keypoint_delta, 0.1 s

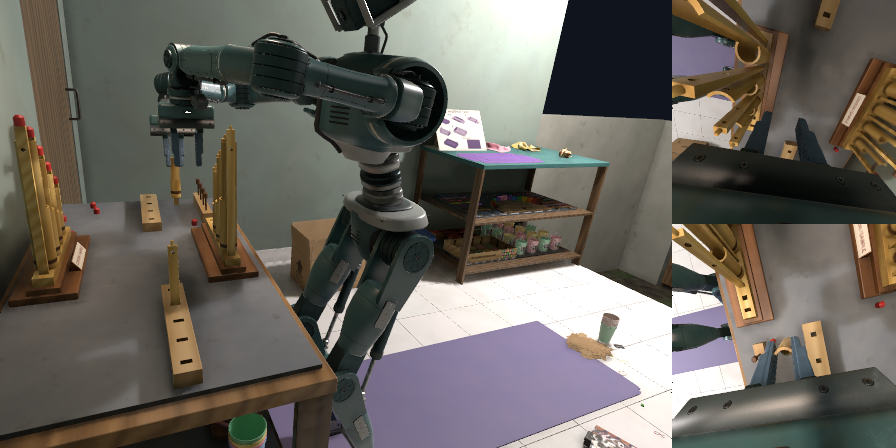R -414 262 1148, 13 94 -31, -91 -1 -41, 20. L -312 210 945, 0 100 0, -91 0 -41, 34. Base. Camera 456, 3 33 94, 100 -8 0

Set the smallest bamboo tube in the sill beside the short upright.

R544492477483500492520500509 L509510446499500500499500500 B500500500
